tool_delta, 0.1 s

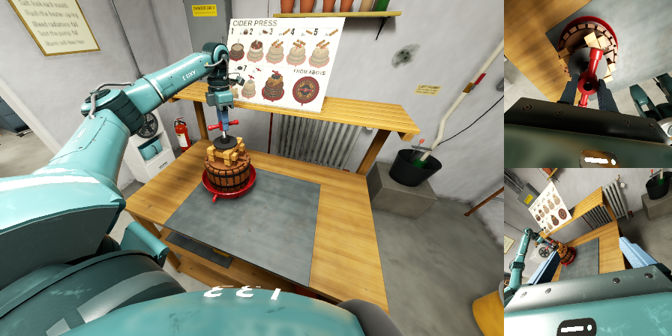R 365 63 -67, 4 33 94, 90 39 -18, 110. L -104 276 567, -1 100 0, 47 0 -88, 34. Base. Head 32 40. Camera 586, 0 65 76, 100 0 0

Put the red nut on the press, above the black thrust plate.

R500500500 L500500503500500500467
